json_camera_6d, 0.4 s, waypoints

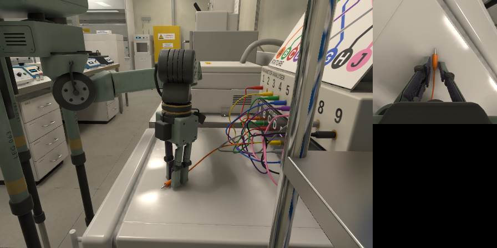R -26 119 526, -4 95 30, -69 -24 68, 20. Base. Camera 309, 0 -94 -33
{"arm": {"position": [-0.026, 0.119, 0.526], "rotation": [-0.720, 0.182, -0.670, -0.693, -0.239, 0.680], "gripper": 0.020}, "base": [0.000, 0.000, 0.000]}

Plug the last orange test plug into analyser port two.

{"arm": {"position": [-0.026, 0.123, 0.528], "rotation": [-0.720, 0.181, -0.670, -0.693, -0.238, 0.680], "gripper": 0.000}, "base": [0.000, 0.000, 0.000]}
